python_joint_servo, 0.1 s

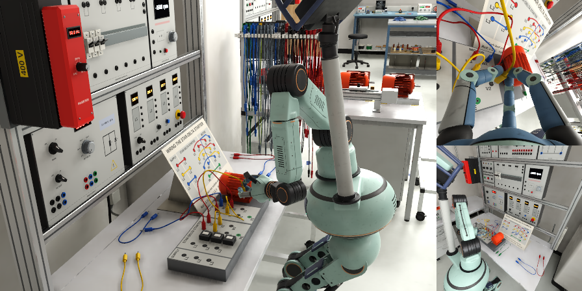R joints -74 41 132 109 -83 76, 241 200 160, 77 -56 -30, -51 -83 22, 5, tips 0 -21 146, 5 -1 147, -5 2 148. Torso joints 219. Base. Camera -184 1589 881, 33 -87 -36, -94 -34 -3
arm.servo_j([-1.289, 0.717, 2.301, 1.909, -1.448, 1.320])
arm.gripper.move(0.005)
arm.move_thumb(0.000, -0.021, 0.146)
arm.move_index(0.005, -0.001, 0.147)
arm.move_middle(-0.005, 0.002, 0.148)
torso.move(0.219)
base.move(0.000, 0.000, 0.000)

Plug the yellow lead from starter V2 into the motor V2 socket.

arm.servo_j([-1.234, 0.821, 2.327, 1.842, -1.396, 1.442])
arm.gripper.move(0.018)
arm.move_thumb(0.000, -0.004, 0.138)
arm.move_index(-0.019, -0.011, 0.128)
arm.move_middle(0.020, -0.012, 0.128)
